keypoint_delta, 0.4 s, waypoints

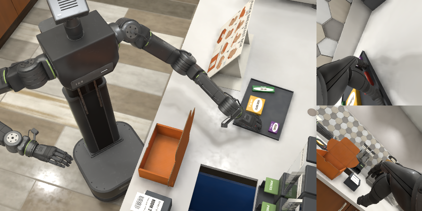R -402 1221 585, 61 76 -20, 73 -65 -23, 62, tips 13 2 105, 18 76 105, 4 77 105, -10 77 102, -23 78 91. L 376 1421 844, 18 94 29, -90 4 44, 81, tips 15 14 100, 18 -88 105, 3 -89 106, -11 -90 103, -24 -87 86. Base. Camera 2323, -3 83 56, 100 3 0

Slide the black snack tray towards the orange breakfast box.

R500500500504497499497503501t500500500i500500500m500500500r500501500l500500501 L456503485515498506501500481t499500500i505499500m500500500l499499500 B500500500
